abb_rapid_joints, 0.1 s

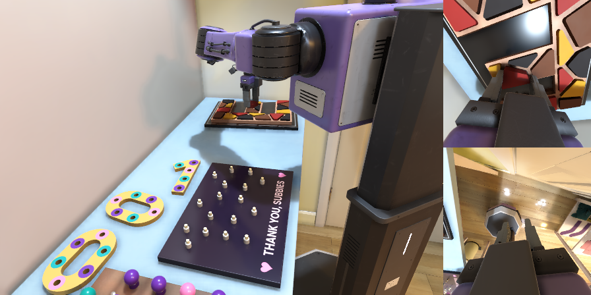R joints 163 0 -21 134 20 -35 -9, 353 -349 143, 0 0 -100, -21 -98 0, 33. L joints 89 13 74 67 -58 -89 -71, 579 47 50, 0 0 -100, -50 87 0, 57. Torso joints 741. Base. Camera -458 569 473, 82 -29 -49, -37 -93 -6
T_ROB_R: MoveAbsJ [163.1,0.2,-20.6,134.3,20.3,-34.8,-8.6], vmax, fine, tool0;
T_ROB_R: g_MoveTo 32.8;
T_ROB_L: MoveAbsJ [89.1,13.5,73.9,66.7,-58.3,-88.9,-71.5], vmax, fine, tool0;
T_ROB_L: g_MoveTo 56.6;
Set_torso [741.3];
Set_base [0.0,0.0,0.0];

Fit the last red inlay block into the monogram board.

T_ROB_L: MoveAbsJ [89.0,13.4,73.9,66.6,-58.3,-88.9,-71.5], vmax, fine, tool0;
T_ROB_L: g_MoveTo 66.6;
